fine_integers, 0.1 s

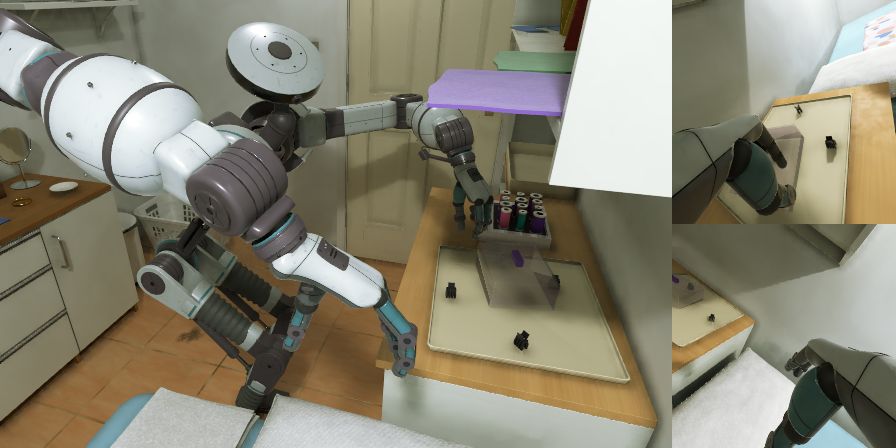R 472 -684 290, 0 0 -100, 100 0 0, 119, tips 21 -14 152, 30 130 154, 6 130 155. L 681 -6 138, 1 -1 -100, -64 76 -2, 17, tips 21 -32 153, 23 -84 155, 8 -54 93. Base. Camera 551 -1133 701, -18 87 -45, 98 20 0
47209,-68434,28976,22219,22192,-34,11900,2127,-1355,15192,2996,12957,15361,573,13026,15452,68133,-608,13772,-10755,29471,-273,1656,2108,-3206,15319,2280,-8395,15526,825,-5407,9328,0,0,0

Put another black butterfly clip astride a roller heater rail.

47207,-68453,28971,22220,22189,1,11900,2124,-1353,15192,2996,12954,15362,572,13023,15453,66816,-6185,13671,-8545,30199,-277,1687,2171,-3235,15322,2269,-8396,15522,817,-5398,9329,-5,16,1
